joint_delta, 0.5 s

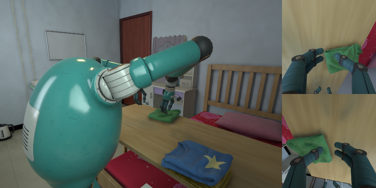R joints 120 54 -113 104 104 -45 -117, 499 -87 932, 17 21 -96, -98 -4 -18, 28, tips 0 -24 145, 12 22 146, -12 22 147. L joints 95 65 -81 110 87 -65 -110, 494 142 934, 20 -19 -96, 98 8 19, 28, tips 0 23 145, 12 -22 147, -12 -22 146. Torso joints 465. Base. Camera -276 -666 1273, 66 71 -24, 73 -68 1

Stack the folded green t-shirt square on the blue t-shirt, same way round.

R500507498518493503513501t500499500i500500500m500501500 L497505499517495499513501t500501500i500499500m500499500 B500500500
